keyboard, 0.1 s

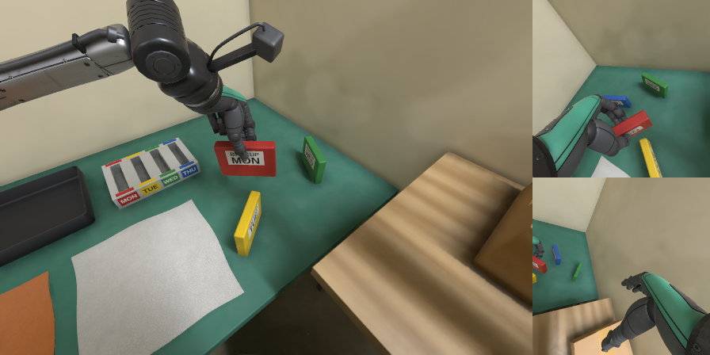R 266 -29 184, 0 100 0, 10 0 100, 96, tips 15 -12 123, 21 106 124, 4 106 125, -13 107 122, -28 104 102. L -42 254 319, 19 97 -13, -10 -11 -99, 17, tips 15 -31 124, 24 -63 125, 6 -64 125, -10 -42 56, -22 -42 51. Base. Head 6 38. Camera 1283, -1 72 70, 100 1 0

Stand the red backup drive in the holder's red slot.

L> a22 w4 i1 e3 x15
